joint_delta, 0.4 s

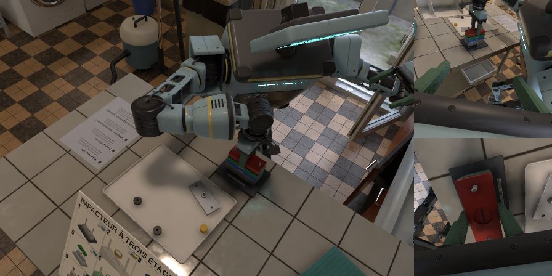R joints 129 43 -84 125 -76 96 42, 392 -155 105, 1 1 -100, 67 -75 0, 50. L joints 60 64 19 123 -40 92 -25, 316 283 286, 5 -89 -45, -100 -4 -3, 110. Torso joints 389. Base. Camera 949 -439 950, -60 15 -78, 16 98 6

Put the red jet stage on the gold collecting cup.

R493503497506488493501488 L500500499500500500500500 B500500500
